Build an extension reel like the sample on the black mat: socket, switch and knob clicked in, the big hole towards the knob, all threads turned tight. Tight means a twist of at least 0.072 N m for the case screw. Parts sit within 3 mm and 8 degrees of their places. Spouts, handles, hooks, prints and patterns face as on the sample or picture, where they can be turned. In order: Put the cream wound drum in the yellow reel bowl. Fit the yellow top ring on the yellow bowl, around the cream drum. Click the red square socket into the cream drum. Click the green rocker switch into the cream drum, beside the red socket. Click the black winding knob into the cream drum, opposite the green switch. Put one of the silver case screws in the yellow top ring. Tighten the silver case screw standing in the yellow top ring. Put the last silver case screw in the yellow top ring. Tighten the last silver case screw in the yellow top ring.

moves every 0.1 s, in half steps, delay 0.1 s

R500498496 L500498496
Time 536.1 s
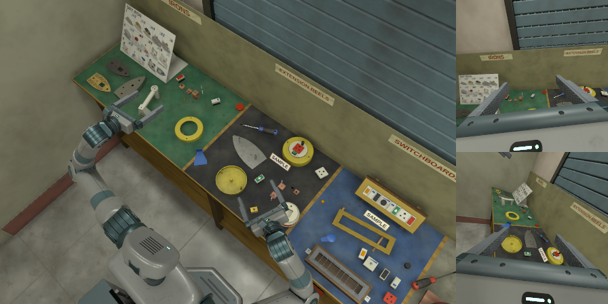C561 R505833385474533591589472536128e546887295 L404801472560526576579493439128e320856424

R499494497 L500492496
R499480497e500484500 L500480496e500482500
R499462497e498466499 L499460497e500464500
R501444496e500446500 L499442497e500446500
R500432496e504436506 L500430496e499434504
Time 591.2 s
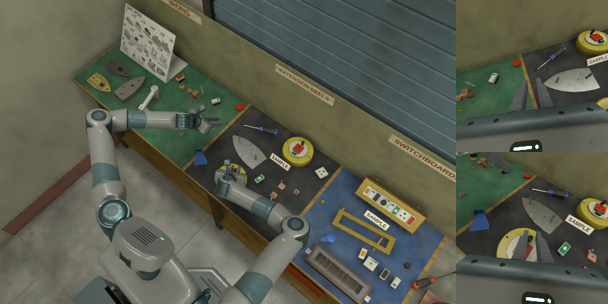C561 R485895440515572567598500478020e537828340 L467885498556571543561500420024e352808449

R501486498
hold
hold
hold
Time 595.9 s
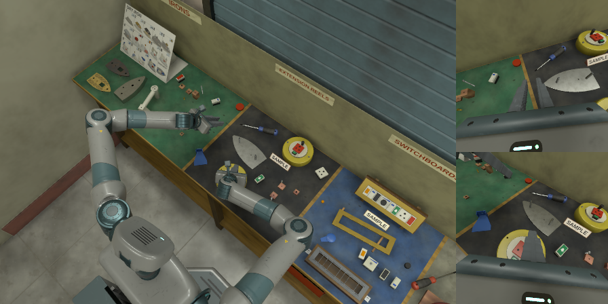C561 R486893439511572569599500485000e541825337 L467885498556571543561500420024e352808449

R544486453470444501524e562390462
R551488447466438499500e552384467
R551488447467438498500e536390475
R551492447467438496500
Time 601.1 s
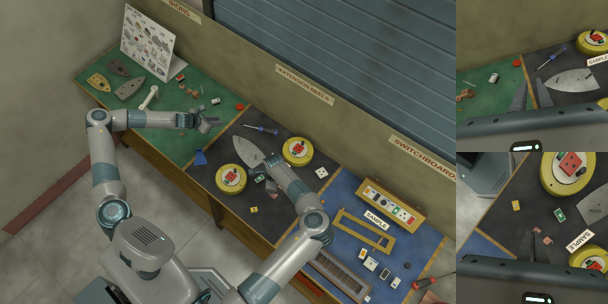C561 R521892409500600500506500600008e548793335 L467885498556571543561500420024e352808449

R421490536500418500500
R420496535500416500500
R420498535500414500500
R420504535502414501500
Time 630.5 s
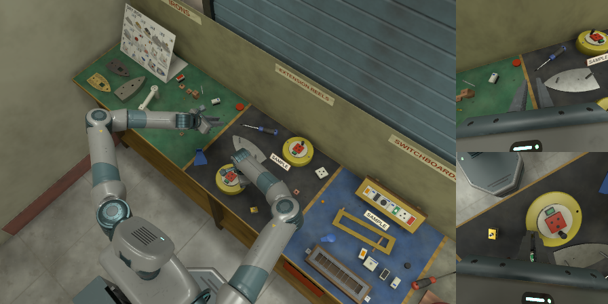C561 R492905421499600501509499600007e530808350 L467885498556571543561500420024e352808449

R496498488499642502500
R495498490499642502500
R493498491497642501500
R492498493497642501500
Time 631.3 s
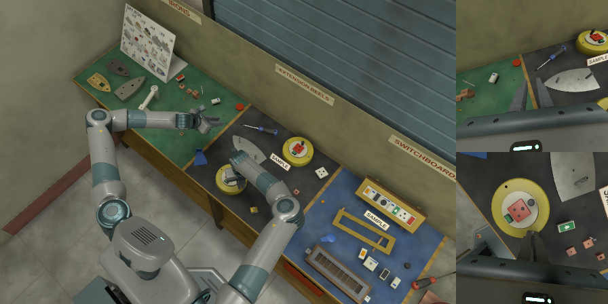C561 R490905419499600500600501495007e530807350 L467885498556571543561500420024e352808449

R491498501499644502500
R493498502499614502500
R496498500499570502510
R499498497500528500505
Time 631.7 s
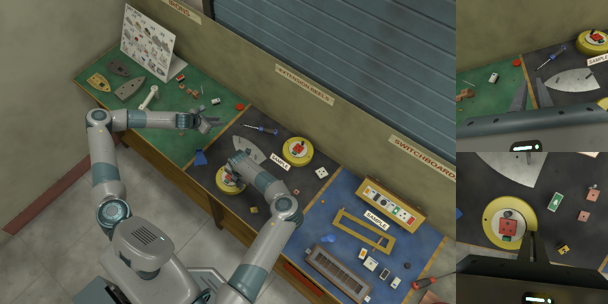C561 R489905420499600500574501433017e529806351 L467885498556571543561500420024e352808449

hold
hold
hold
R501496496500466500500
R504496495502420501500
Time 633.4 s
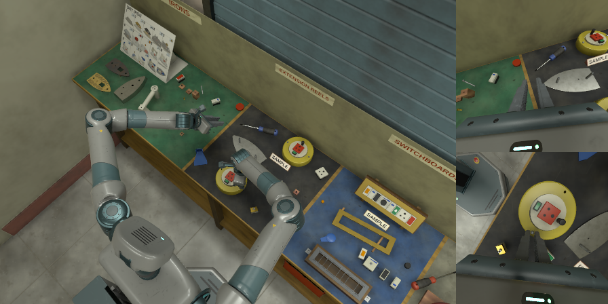C561 R492905421499600500506500600012e530809350 L467885498556571543561500420024e352808449

R498498506500354500500
R497498503500378500500
R497496501502422501500
R498496499
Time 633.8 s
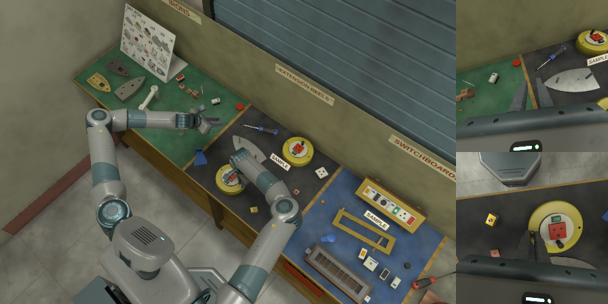C561 R491905422499600500431499573012e529810350 L467885498556571543561500420024e352808449

hold
hold
hold
R499498497500500500488
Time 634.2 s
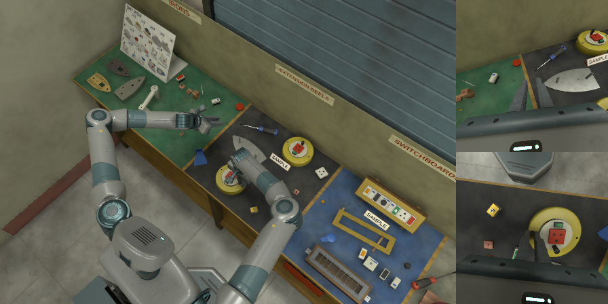C561 R491905423499600501428499569012e529810350 L467885498556571543561500420024e352808449

hold
hold
hold
R500498496500508500500
R502498494500548500500
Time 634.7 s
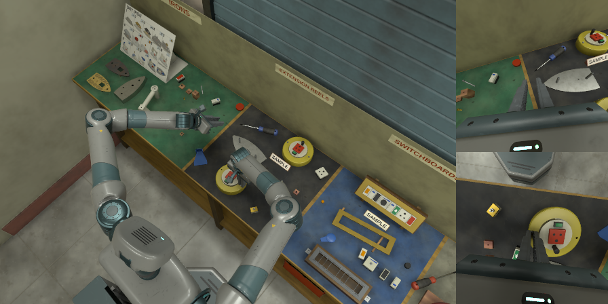C561 R491905423499600501430499571007e529810350 L467885498556571543561500420024e352808449

R503498493498594499500
R502498490498628499500
R503498488497640501500e499498502
R501498487500642500500e503494499
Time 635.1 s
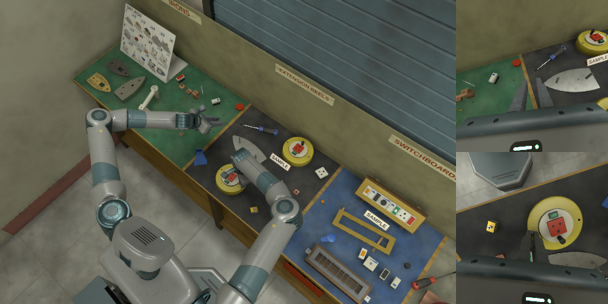C561 R492905421499600500491500600007e530809350 L468885498556571543561500420024e352808449

R498498488499642502500e503496499
R496498488500642500500e499496502
R495498490499642502500e500496500
R493498491500642500500
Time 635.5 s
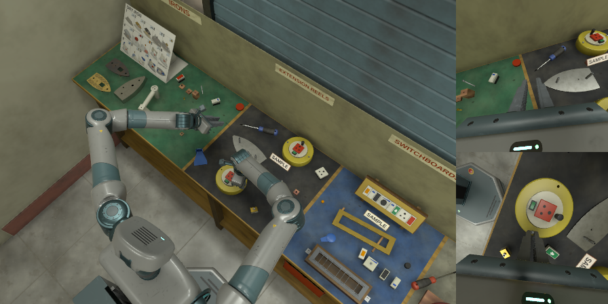C561 R492905420499600500558500581007e531808350 L467885498556571543561500420024e352808449

R492498493499642502500
R491498494497642501500
R491498496499644502500
R491498496500644500500
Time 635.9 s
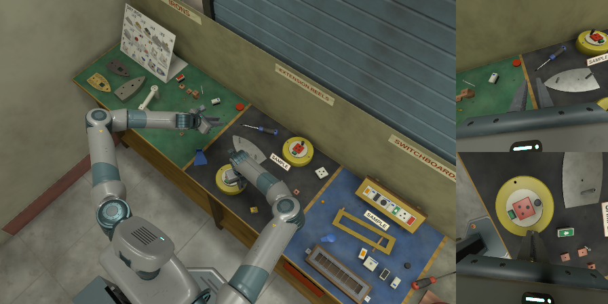C561 R490905419499600500600501503007e530807350 L467885498556571543561500420024e352808449

R492498499500644500500
R491498501500644500500
R493498502499610502500
R496498500500564500510
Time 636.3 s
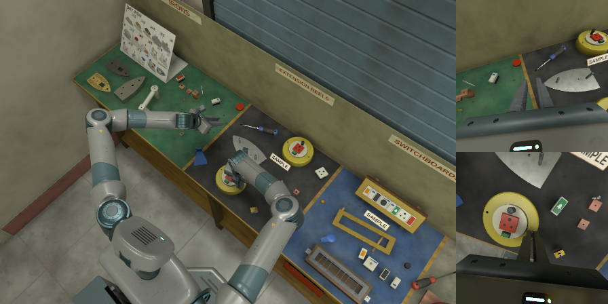C561 R489905420499600501579501439007e529806350 L467885498556571543561500420024e352808449

R499498497500524500505
R499498497500506500500
hold
R501498496500498500500
R502498494500464500500
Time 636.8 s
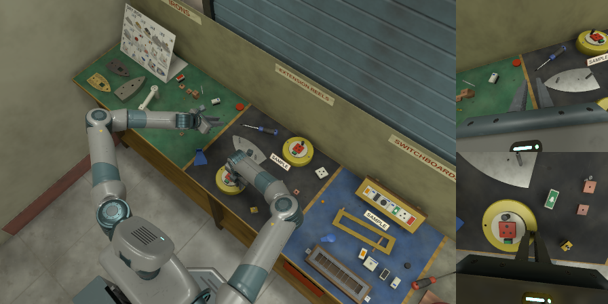C561 R489905420499600500572501430012e529806351 L467885498556571543561500420024e352808449

R505498493500420500500
R507498494502384501500e503504497
R509498495502366501500
R508498497503362499500
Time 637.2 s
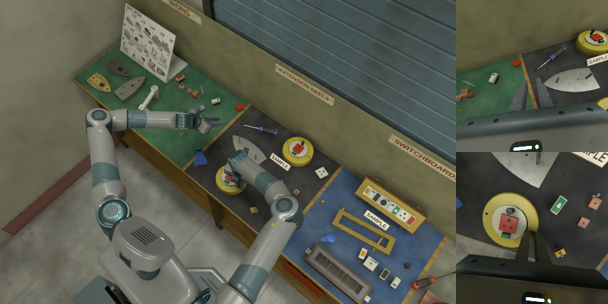C561 R489905419499600500595501468012e530807350 L467885498556571543561500420024e352808449

R508498497503360499500
R507498498503362499500
R508498501500362500500
R507498503500360500500
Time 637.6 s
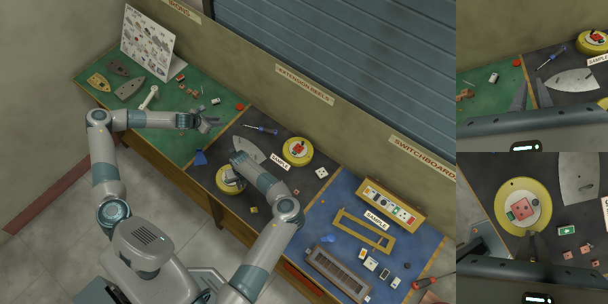C561 R491905420499600501585500553012e531808349 L467885498556571543561500420024e352808449

R507498505500360500500
R504498506503360499500
R502498505503360499500
R500498504503360499500
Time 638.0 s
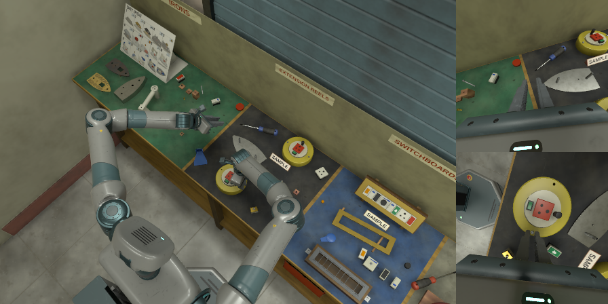C561 R492905421499600500520500598012e530809350 L467885498556571543561500420024e352808449

R499496504500360500500
R498496506500362500500
R496496505502364501500
R497498503502396501500
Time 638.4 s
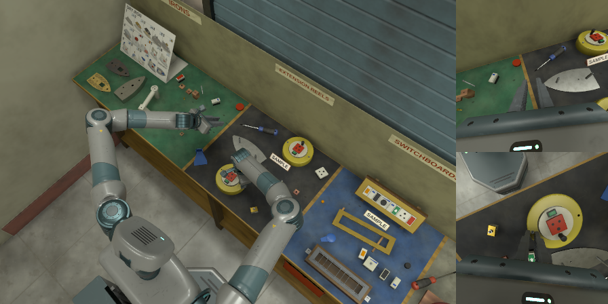C561 R492905422499600500453500588012e529810350 L467885498556571543561500420024e352808449

R497498501
hold
R499498497501494498500
hold
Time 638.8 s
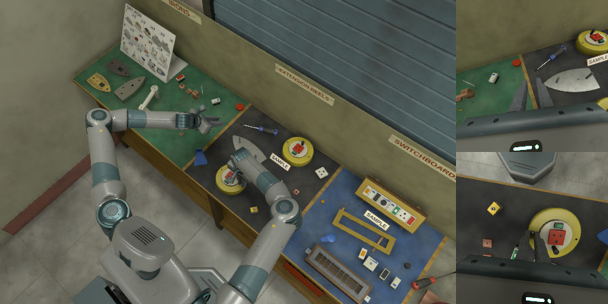C561 R491905423499600500425499566012e529811350 L467885498556571543561500420024e352808449

hold
R499498497500500500488
hold
hold
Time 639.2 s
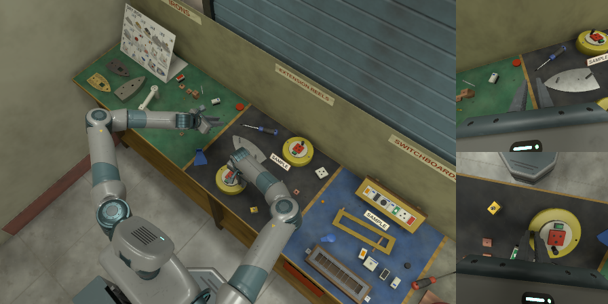C561 R491905423500600500424499565007e529810350 L467885498556571543561500420024e352808449

hold
R501498496500518500500
R502500494500560500500e497496503
R504500491500604500500
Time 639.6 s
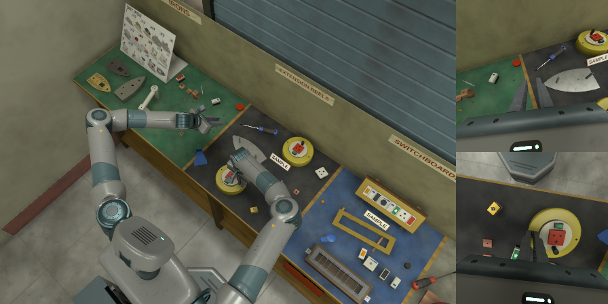C561 R491905422499600500431499573007e529810350 L467885498556571543561500420024e352808449

R504500489500632500500
R503500488499644502500
R501502487499646502500
R498502488499646502500
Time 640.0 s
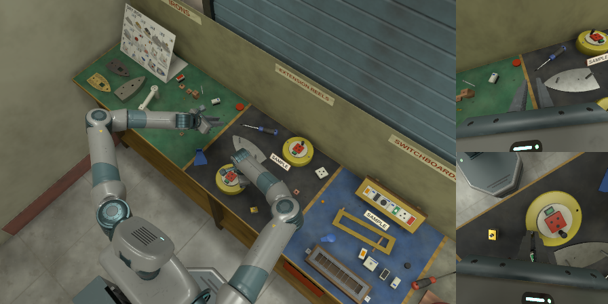C561 R492905421499600501513500599007e530809350 L467885498556571543561500420024e352808449

R496502488498646499500
R495502490497646501500
R493502491497646501500
R492504493499646502500e493498506
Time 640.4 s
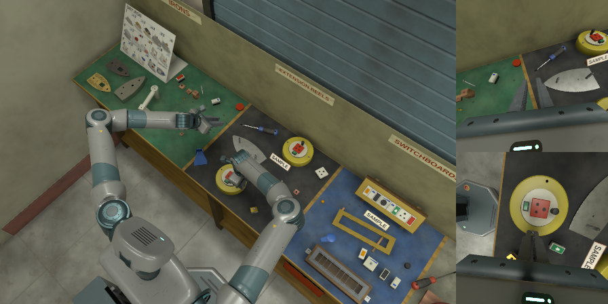C561 R491905420499600500576501565007e531808349 L467885498556571543561500420024e352808449

R491504494500646500500
R491504496500646500500
R490504498498646499500
R492504499497646501500
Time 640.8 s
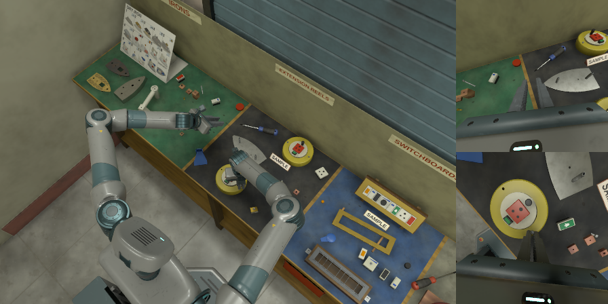C561 R490905419499600500597501478007e530807350 L467885498556571543561500420024e352808449

R493504502499624502500
R496504500500590500500
R496504499500558500500
R498504499500538500500
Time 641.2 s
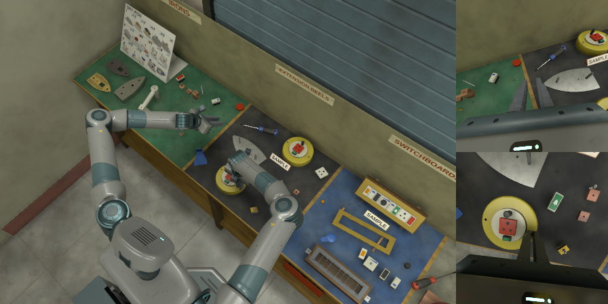C561 R489905420500600500576501435007e529806351 L467885498556571543561500420024e352808449

R499504497500524500500
R499504497
hold
hold
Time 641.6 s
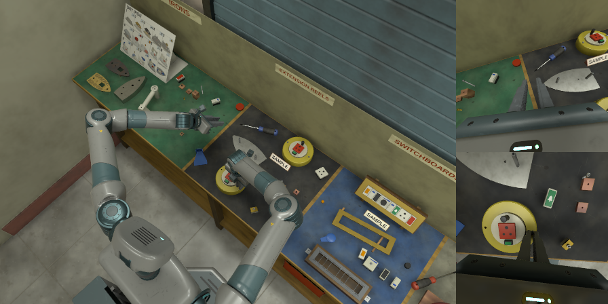C561 R489906420500600501568501427007e529806351 L467885498556571543561500420024e352808449

hold
R499502497
R499498497499500502500
hold
R499498497499500502510
R499498497500500500505
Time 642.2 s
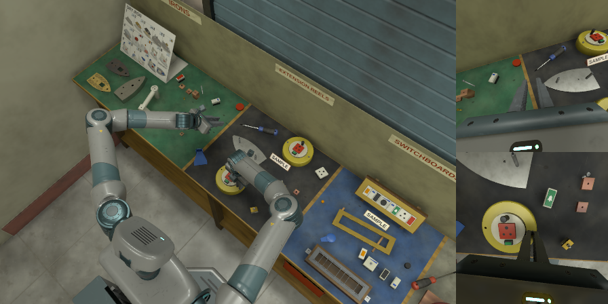C561 R489906420499600500568501427017e529807351 L468885498556571543561500420024e352808449

hold
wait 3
R501498496
hold
hold
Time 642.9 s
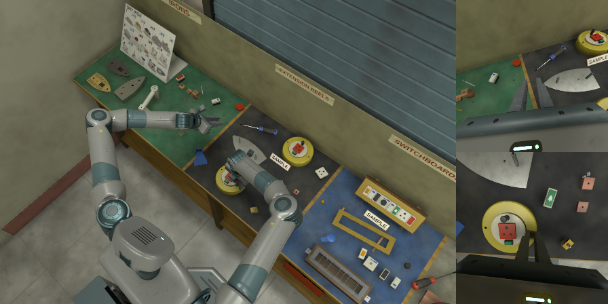C561 R489906420499600500568500427012e529806351 L467885498556571543561500420024e352808449

hold
R499492497 L507500488499500502500
R500486496 L517502479496500505500
R502472494503498499500 L538506457492498510500
R506462490505494498500 L558508441490496515500
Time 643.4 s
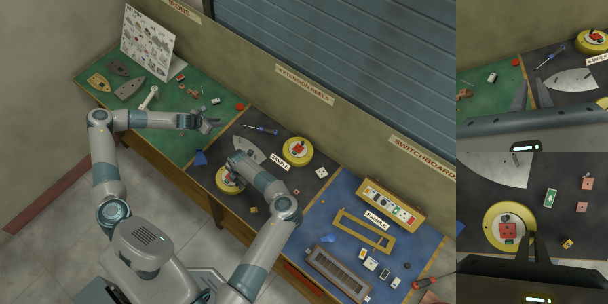C561 R489904420499600500568501427012e529805351 L470886496555573541561499421024e354808450

R513452479510484491500 L577512419486496520500e603498523
R518446466517472485500 L589514406485496522500e624494523
R528446451526458478500 L593516399482496523500
R532450440536448475500 L595518396482494525500
